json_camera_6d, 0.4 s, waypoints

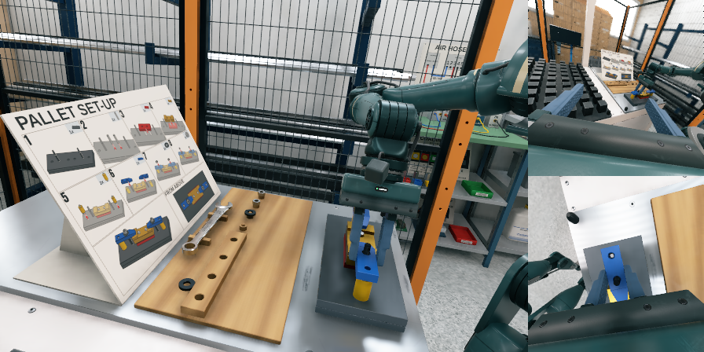R 161 123 526, -16 98 8, -97 -17 18, 30. L 361 122 14, -72 -24 65, 70 -24 68, 110. Base. Camera 376, 8 -93 -37
{"right": {"position": [0.161, 0.123, 0.526], "rotation": [-0.191, 0.048, -0.980, -0.969, -0.168, 0.181], "gripper": 0.030}, "left": {"position": [0.361, 0.122, 0.014], "rotation": [0.013, -0.940, -0.340, 0.695, -0.236, 0.679], "gripper": 0.110}, "base": [0.000, 0.000, 0.000]}

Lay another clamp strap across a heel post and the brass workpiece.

{"right": {"position": [0.162, 0.123, 0.527], "rotation": [-0.202, 0.041, -0.978, -0.968, -0.160, 0.193], "gripper": 0.042}, "left": {"position": [0.361, 0.122, 0.014], "rotation": [0.013, -0.940, -0.340, 0.695, -0.236, 0.679], "gripper": 0.110}, "base": [0.000, 0.000, 0.000]}
